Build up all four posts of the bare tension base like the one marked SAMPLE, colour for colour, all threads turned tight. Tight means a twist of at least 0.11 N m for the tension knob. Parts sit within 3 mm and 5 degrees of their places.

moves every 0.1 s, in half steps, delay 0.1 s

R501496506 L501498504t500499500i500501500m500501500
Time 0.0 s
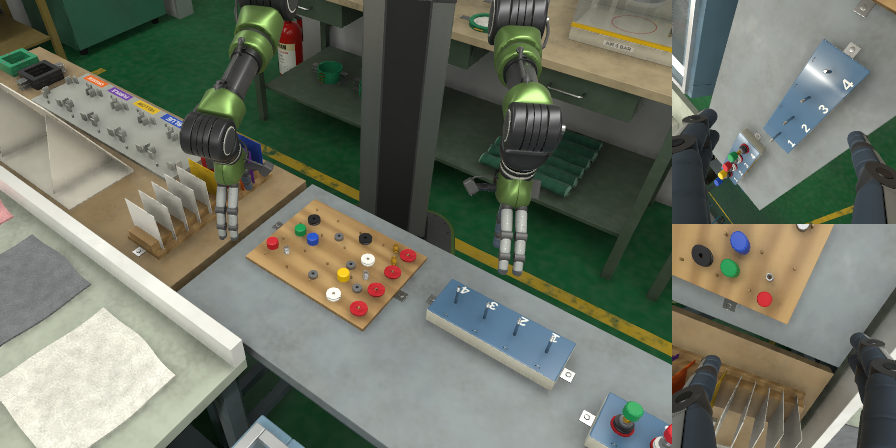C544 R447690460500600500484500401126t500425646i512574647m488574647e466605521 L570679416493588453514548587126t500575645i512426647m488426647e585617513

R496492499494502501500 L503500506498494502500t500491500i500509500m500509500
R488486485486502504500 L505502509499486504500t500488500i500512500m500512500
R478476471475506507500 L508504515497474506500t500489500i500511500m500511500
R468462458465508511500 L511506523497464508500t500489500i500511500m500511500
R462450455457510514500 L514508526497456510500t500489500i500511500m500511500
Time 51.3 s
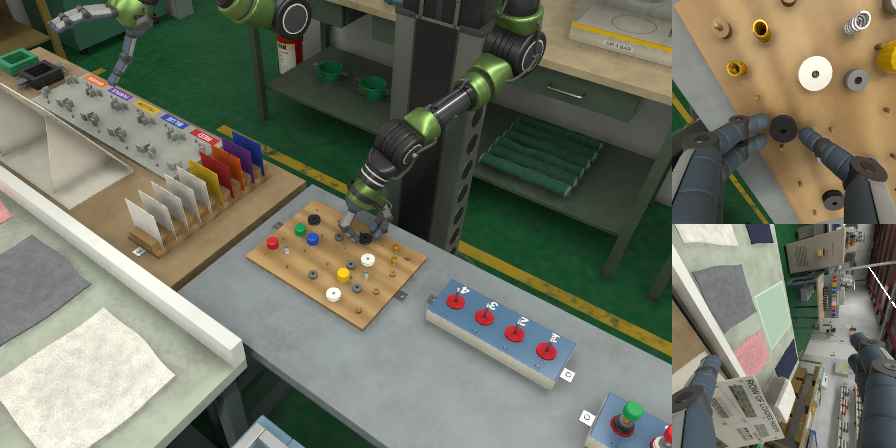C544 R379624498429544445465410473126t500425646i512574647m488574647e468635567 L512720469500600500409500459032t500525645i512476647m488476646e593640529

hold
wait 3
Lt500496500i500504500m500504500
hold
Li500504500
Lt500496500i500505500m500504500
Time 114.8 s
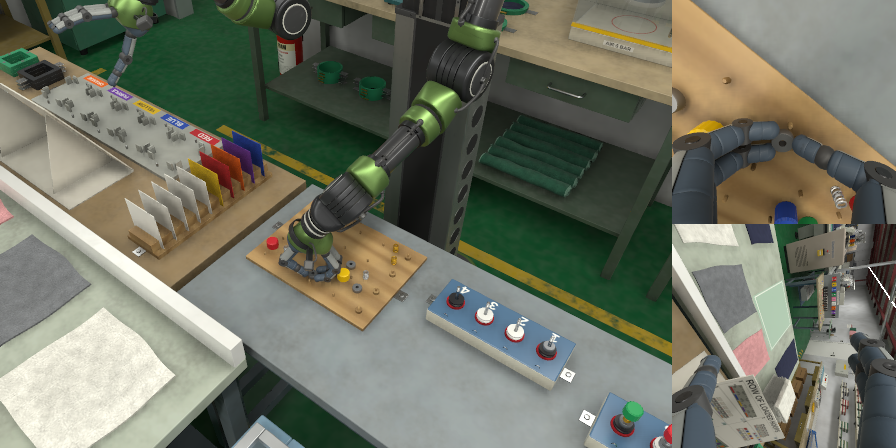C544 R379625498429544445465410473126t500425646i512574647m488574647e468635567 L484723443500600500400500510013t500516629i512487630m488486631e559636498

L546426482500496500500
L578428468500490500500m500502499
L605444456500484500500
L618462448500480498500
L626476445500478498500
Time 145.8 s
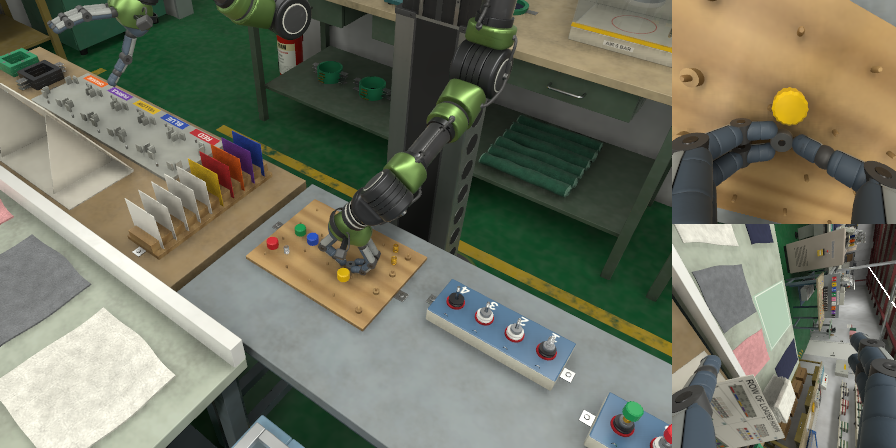C544 R379624498429544445465410473126t500425646i512574647m488574647e468635567 L503725450499600500407499536012t500516630i512487631m488486631e571640507

Lt500498499i500501499m500502499
L510492499m500502498
L517474494m500502499
L534454483500492500500
L555446471500480500500
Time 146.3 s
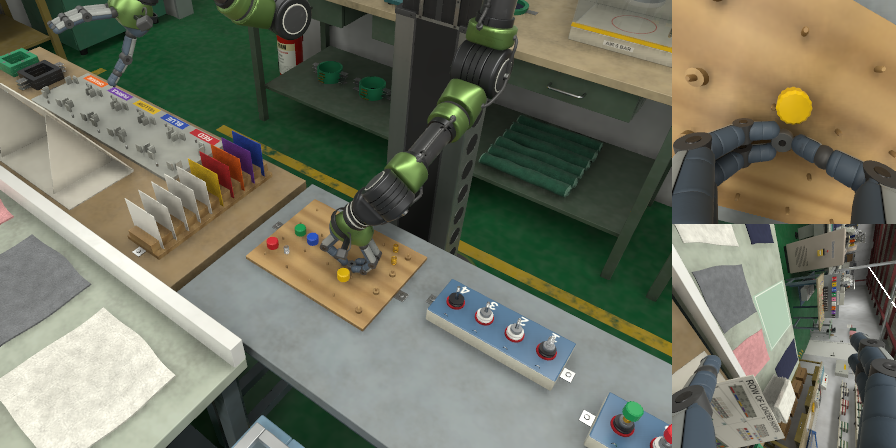C544 R379625498429544445465410473126t500425646i512574647m488574647e468635567 L505723449500600500406500535012t500515629i512487631m488486631e573640508

L573448460500468498500
L585454453500460498500
L590460450500456498500
L590464448500454500500
L592466448500454500500
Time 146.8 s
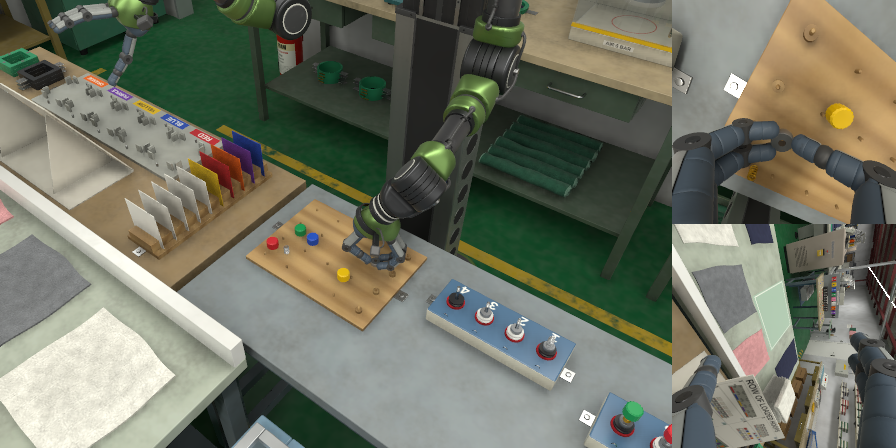C544 R379624498429544445465410473126t500425646i512574647m488574647e468635567 L520713440500600500401500512012t500515629i512487631m488486631e578641513

L592468446500454500500
L592468448500454498500
L592468448500454498500
L588470450498456498500
L585474453498458498500
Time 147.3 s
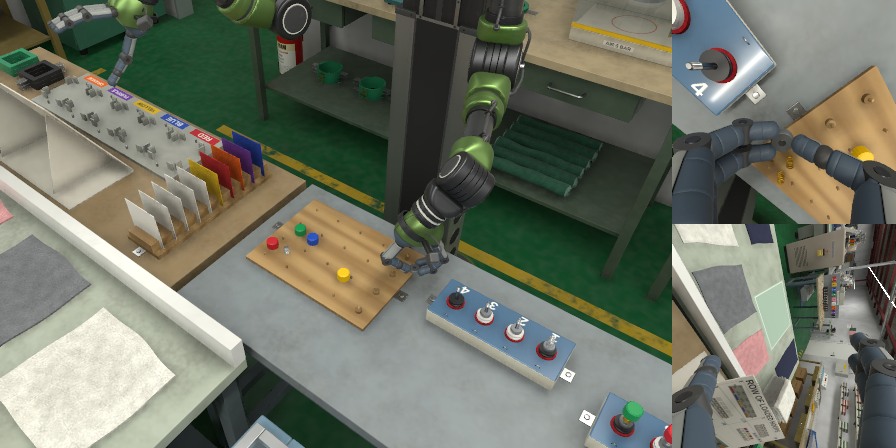C544 R379624498429544445465410473126t500425646i512574647m488574647e468635567 L538707429500600501402500480012t500515629i512487631m488486631e580641515

L575478458498466500500
L566484463500474500500
L554490469500484500500
L541496476
L526502484500496498500
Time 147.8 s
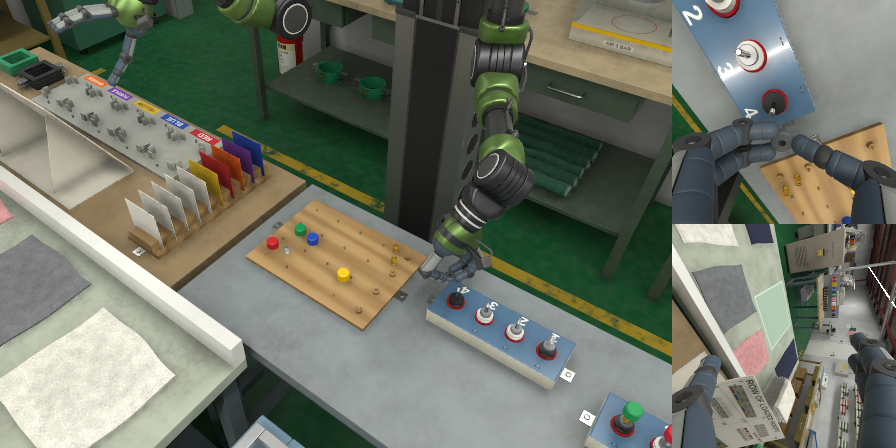C544 R379624498429544445465410473126t500425646i512574647m488574647e468635567 L552704421499600500408500461012t500515629i512487631m488486631e581641513

L515504494
L508504499
hold
hold
hold
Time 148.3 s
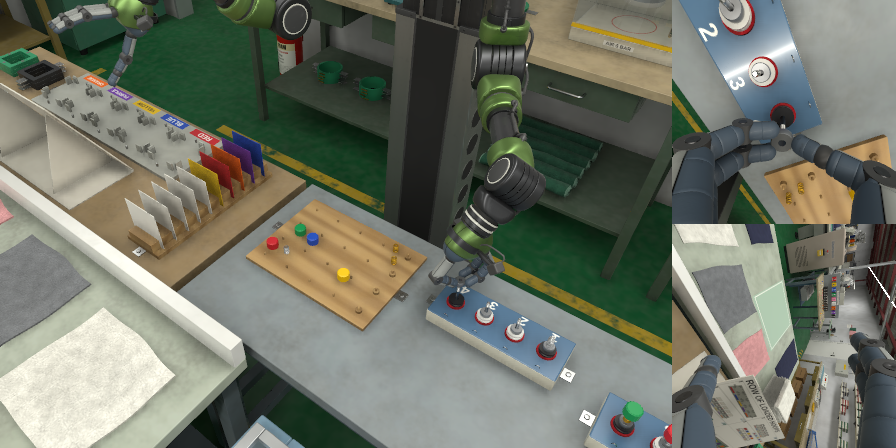C544 R379624498429544445465410473126t500425646i512574647m488574647e468635567 L555704420500600500408500460012t500515629i512487631m488486631e581641512

L500504500
L500510500
L500516500
L502522502
L502540502
L502554502
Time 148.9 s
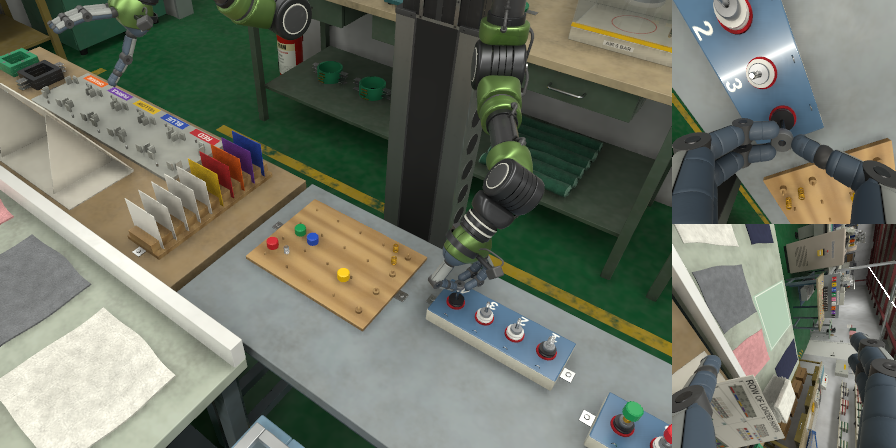C544 R379624498429544445465410473126t500425646i512574647m488574647e468635567 L555708420500600500408500460012t500515629i512487631m488486631e581641512

L500552502
L500536502
L500518502
hold
hold
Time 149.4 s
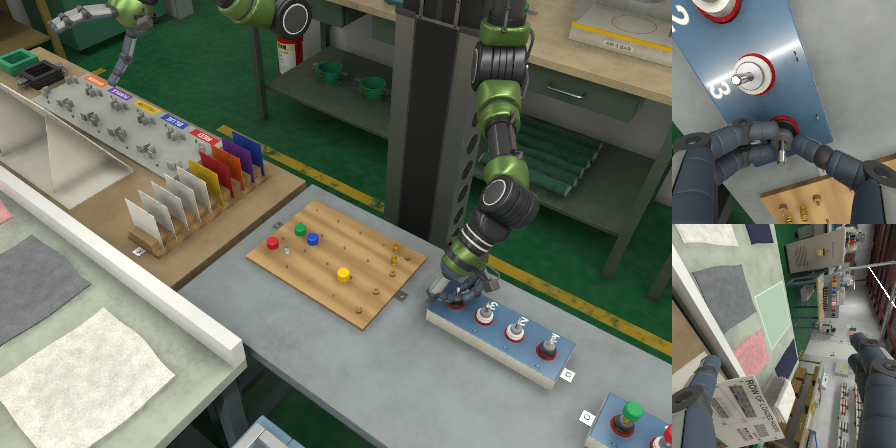C544 R379624498429544445465410473126t500425646i512574647m488574647e468635567 L555715419500600500408500460012t500515629i512487631m488486631e581641510

hold
hold
Lt500499500m500501500
Lt500501500i500499500m500499500
Lt500502500i500498500m500498500
Lt500504500i500496500m500496500
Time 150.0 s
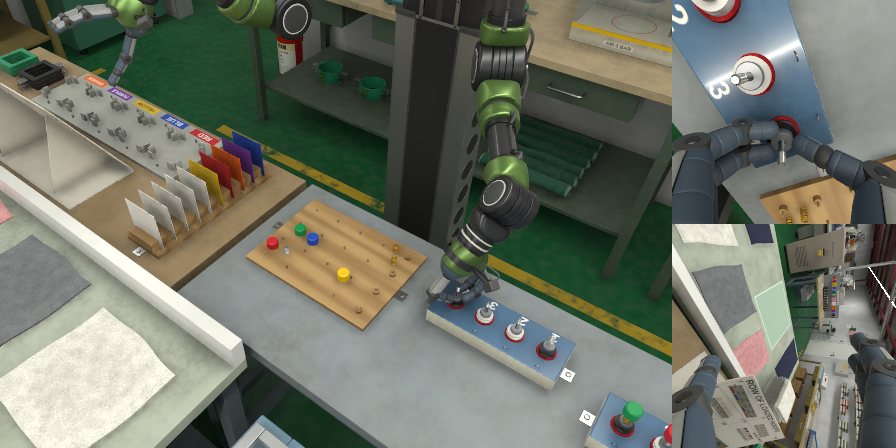C544 R379624498429544445465410473126t500425646i512574647m488574647e468635567 L555715420500600500408500460014t500516630i512486631m488485631e581641510

hold
Lt500502500i500496500
Li500498500
L502496502
L502480502
L502458502
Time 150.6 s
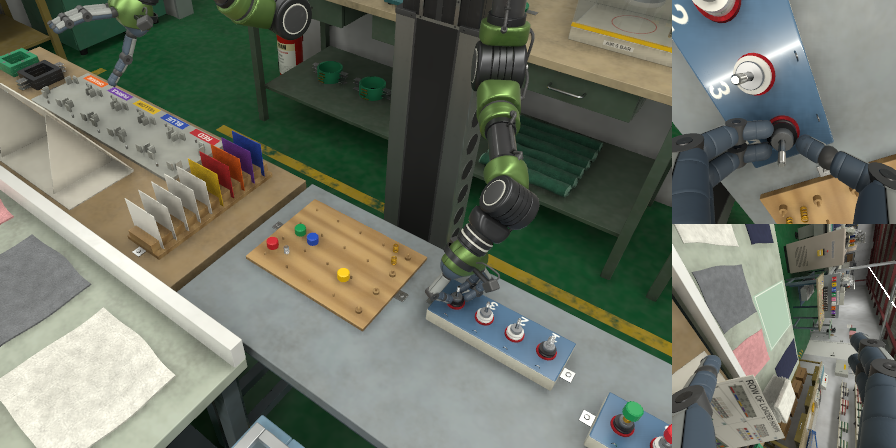C544 R379624498429544445465410473126t500425646i512574647m488574647e468635567 L555715420500600500408500460020t500519630i512482631m488482631e581641511

L500428502
L500408502
L500408502
L500422502
L502446502
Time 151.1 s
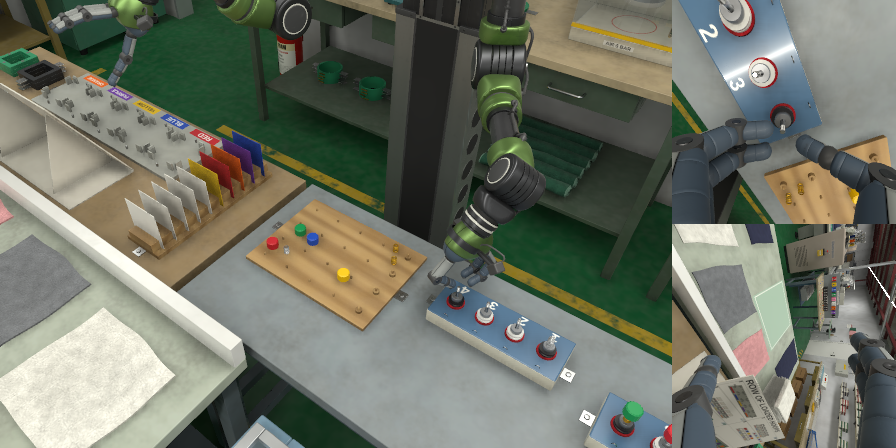C544 R379624498429544445465410473126t500425646i512574647m488574647e468635567 L555701420500600500408500460020t500519630i512482631m488482631e581641513

L502466502
L502482500
hold
hold
L500498502
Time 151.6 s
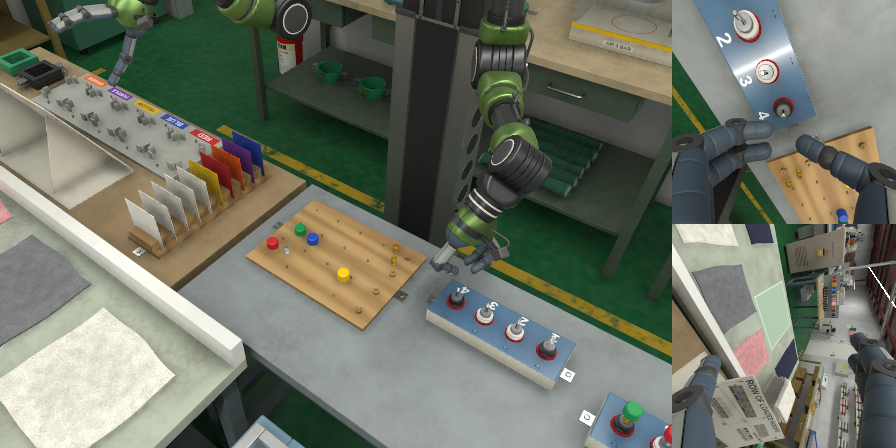C544 R379624498429544445465410473126t500425646i512574647m488574647e468635567 L555695419500600500408500460020t500519630i512482631m488482631e581641512

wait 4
Lt500507507i500494506m500494506
Lt500524516i500476515m500477515
Lt500543516i500457516m500457516
Lt500543509i500453508m500453508
hold
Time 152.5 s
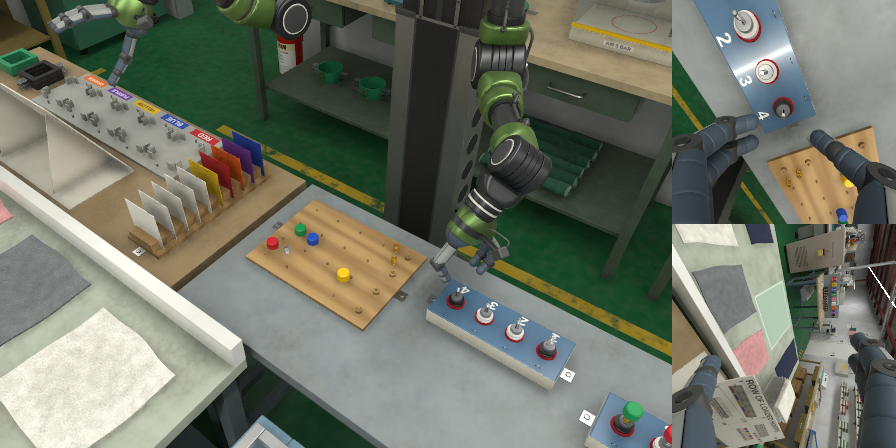C544 R379624498429544445465410473126t500425646i512574647m488574647e468635567 L555695420500600500408500460084t500551647i512450648m488450648e581641513

Lt500516498i500484498m500484498
hold
hold
L490502519t500496500i500504500m500504500
L477508539t500488500i500512500m500512500
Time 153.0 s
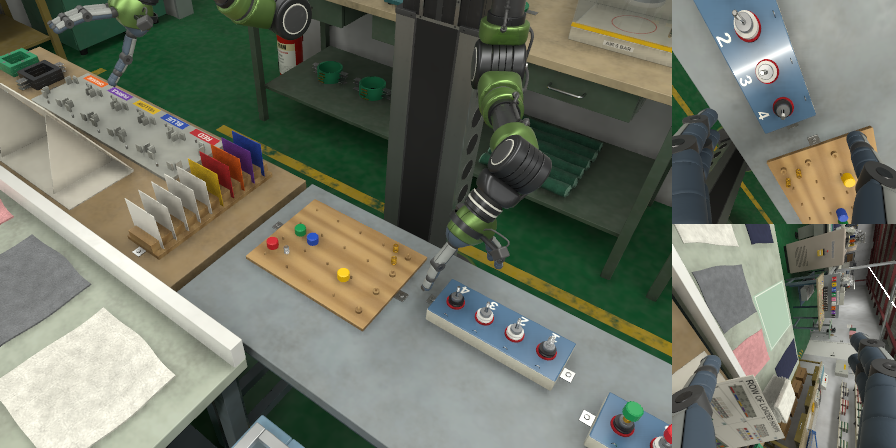C544 R379624498429544445465410473126t500425646i512574647m488574647e468635567 L555695420500600500408500460126t500575646i512426647m488426647e581641513

L460516566i500512500
L449524585t500490499i500511499m500510499
L440528599t500490499i500511499m500510499
L437532603t500489500i500511500m500511500
L437532603t500488500i500512500m500512500
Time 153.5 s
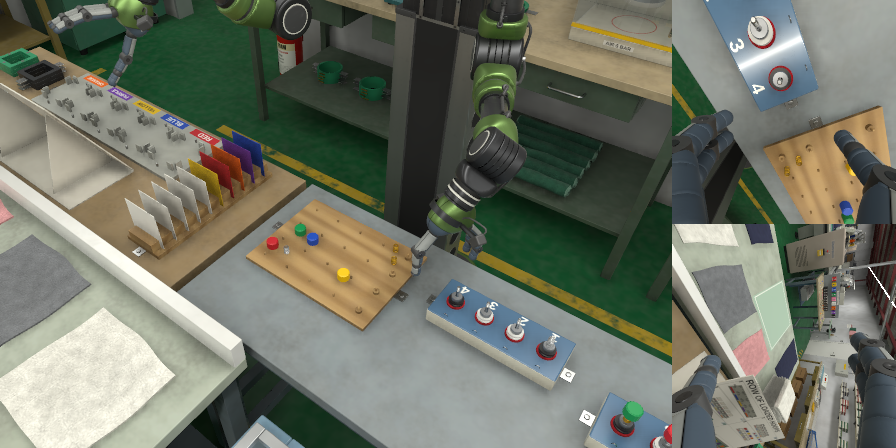C544 R379624498429544445465410473126t500425646i512574647m488574647e468635567 L547699432501600500409501460099t500559645i512443646m488442647e582641523

L439534601t500488500i500513500m500512500
L442532594t500488500i500512500m500512500
L447532588500500502500t500488500i500512500m500512500
L455530574t500488500i500512500m500512500
L463528559t500488500i500512500m500512500
